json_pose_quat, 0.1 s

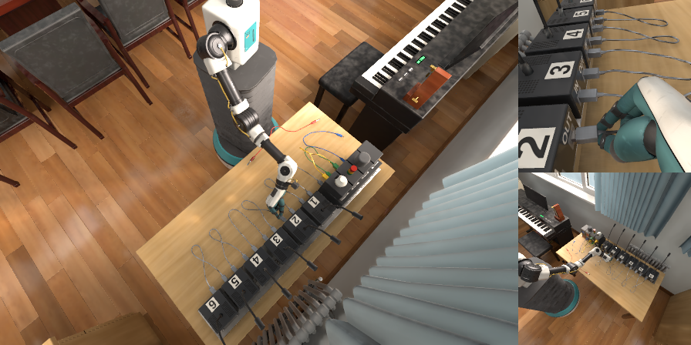R 615 -504 49, 62 -31 -72, -43 -90 1, 0, tips 8 43 123, 15 57 127, 6 44 65, -10 41 58, -22 41 52. Base. Camera 663 -733 1199, -21 28 -94, 81 59 0
{"arm": {"position": [0.615, -0.504, 0.049], "rotation": [0.086, 0.904, -0.206, 0.365], "gripper": 0.000, "thumb": [0.008, 0.043, 0.123], "index": [0.015, 0.057, 0.127], "middle": [0.006, 0.044, 0.065], "ring": [-0.010, 0.041, 0.058], "little": [-0.022, 0.041, 0.052]}, "base": [0.000, 0.000, 0.000]}

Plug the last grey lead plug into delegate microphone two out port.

{"arm": {"position": [0.629, -0.505, 0.054], "rotation": [0.089, 0.899, -0.214, 0.371], "thumb": [0.016, 0.056, 0.119], "index": [0.020, 0.036, 0.119], "middle": [0.006, 0.045, 0.063], "ring": [-0.010, 0.042, 0.056], "little": [-0.021, 0.041, 0.052]}}
